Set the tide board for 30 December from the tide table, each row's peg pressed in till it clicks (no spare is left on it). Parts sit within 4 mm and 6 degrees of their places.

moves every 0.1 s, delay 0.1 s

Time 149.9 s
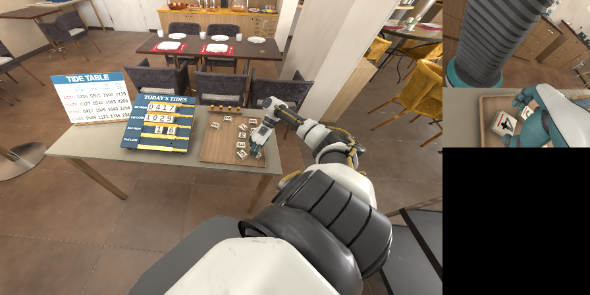C551 R548651371499600500430499428050t515514624i524579625m507580625r490540566l479539560e582583317 E460550

R498505500
R499510500500499500500
R499514500
R499515500
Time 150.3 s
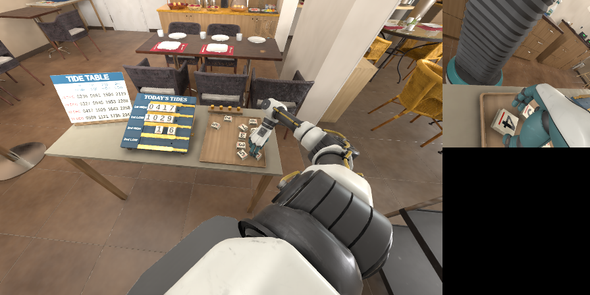C551 R548655371499600500431499428050t515514624i524579625m507580625r490540566l479539560e580586317 E460550

R499514500
R499510499
R499507499
hold
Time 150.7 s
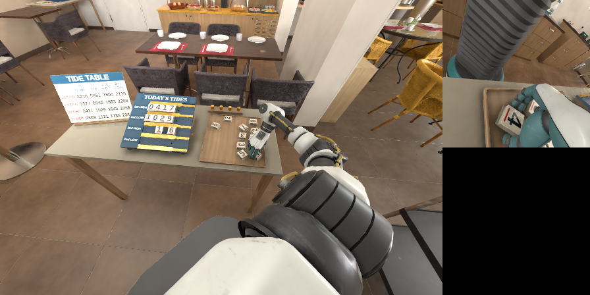C551 R548660371499600500431499428050t515514624i524579625m507580625r490540566l479539560e576592317 E460550

hold
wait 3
R500498498
hold
hold
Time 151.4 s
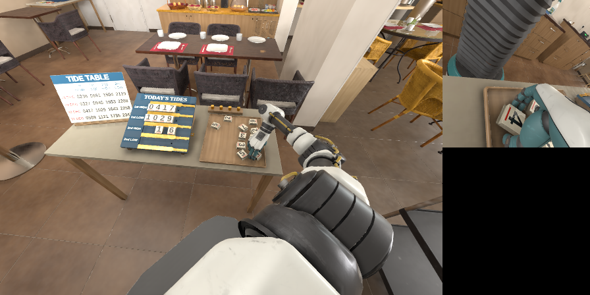C551 R548661371499600500431499428050t515514624i524579625m507580625r490540566l479539560e575592317 E460550

hold
R500498499t500505500i500490500m500490500
R501498500
Rt500505500i500495500m500495500
R500498499t500504500i500497500m500497500
